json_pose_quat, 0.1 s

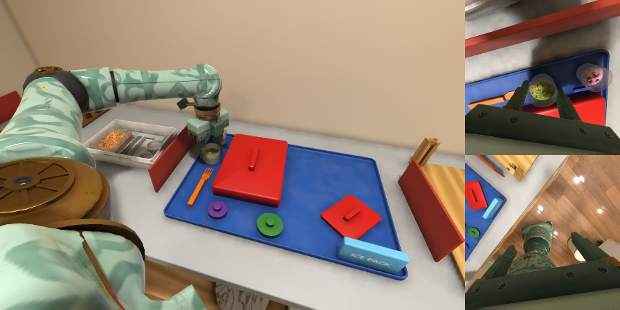R 383 -151 293, 0 0 -100, 0 -100 0, 110. L 419 515 37, 0 -1 -100, 99 12 0, 52. Base. Head 52 40. Camera 145 67 460, 48 60 -64, 78 -62 0
{"right": {"position": [0.383, -0.151, 0.293], "rotation": [0.000, 1.000, 0.000, -0.001], "gripper": 0.110}, "left": {"position": [0.419, 0.515, 0.037], "rotation": [0.004, 0.662, 0.749, -0.004], "gripper": 0.052}, "base": [0.000, 0.000, 0.000], "head": [0.899, 0.700]}

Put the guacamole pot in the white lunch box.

{"right": {"position": [0.383, -0.152, 0.293]}, "left": {"position": [0.419, 0.515, 0.038], "rotation": [0.005, 0.662, 0.750, -0.003], "gripper": 0.042}}
